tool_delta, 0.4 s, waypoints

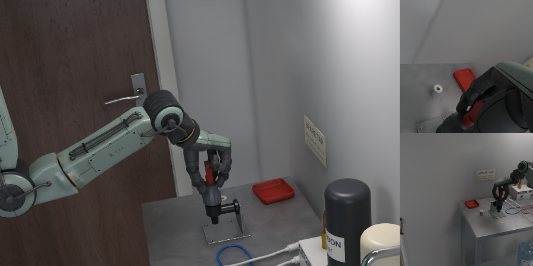R -63 683 1316, 0 100 0, 66 0 75, 25, tips 21 33 148, 31 77 150, 8 79 150, -14 51 67. Camera 821, -5 39 92, 99 12 0

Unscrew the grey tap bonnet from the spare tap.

R497501500500501429486t499520494i498490497m500490496r500500500
